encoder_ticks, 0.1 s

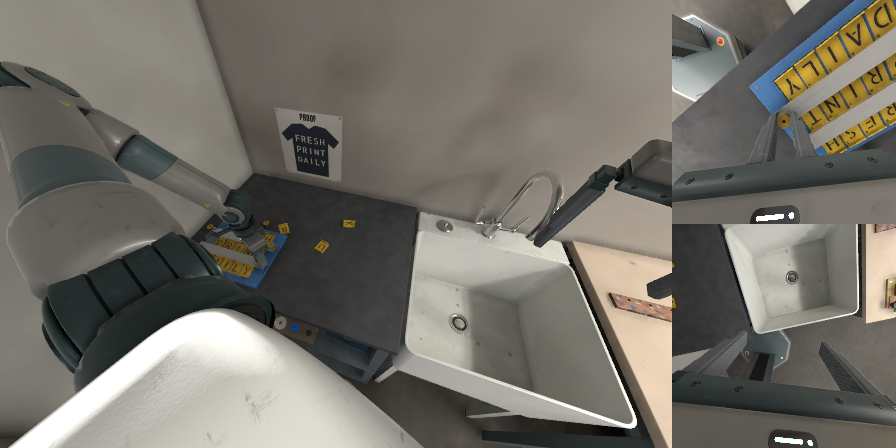R joints 115 36 -93 114 -67 92 -102, 504 -138 416, 0 0 -100, 0 -100 0, 128. L joints -10 102 -42 130 -120 43 -138, 277 515 46, 1 0 -100, 13 99 0, 22. Torso joints 862. Base. Head 39 48. Camera 116 52 705, 52 42 -75, 63 -78 0
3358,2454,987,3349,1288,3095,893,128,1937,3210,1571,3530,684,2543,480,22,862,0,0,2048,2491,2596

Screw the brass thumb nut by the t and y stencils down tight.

3357,2455,987,3349,1288,3095,893,128,1895,3218,1606,3531,682,2538,218,13,862,0,0,2048,2491,2596
